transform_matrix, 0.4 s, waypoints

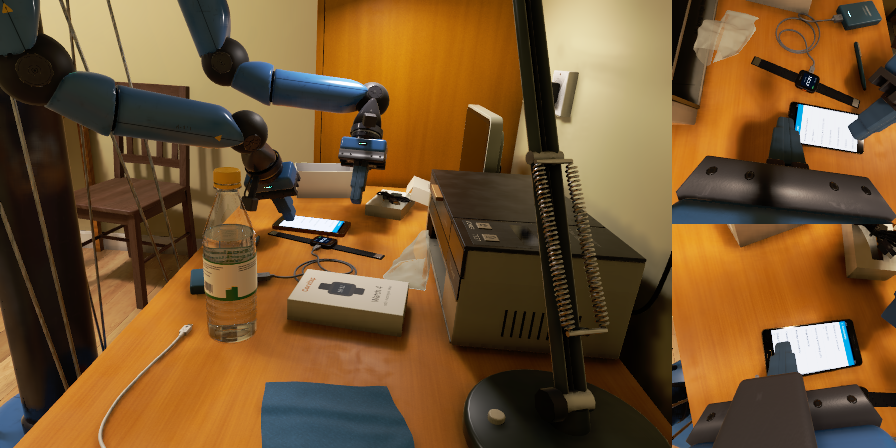R 354 203 28, 12 56 -82, 97 10 22, 0. L 487 243 70, 6 -57 -82, -99 -11 0, 0. Base. Camera 745 -676 351, -29 90 -34, 95 32 4
right matrix: -0.206 0.971 0.122 0.354 0.820 0.103 0.563 0.203 0.534 0.216 -0.817 0.028; gripper: 0.000
left matrix: 0.090 -0.994 0.057 0.487 -0.815 -0.106 -0.570 0.243 0.573 0.005 -0.819 0.070; gripper: 0.000
base: 0.000 0.000 0.000

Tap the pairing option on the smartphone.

right matrix: -0.206 0.971 0.122 0.353 0.821 0.103 0.562 0.197 0.533 0.216 -0.818 0.051
left matrix: 0.089 -0.994 0.057 0.487 -0.815 -0.106 -0.570 0.243 0.573 0.004 -0.819 0.070
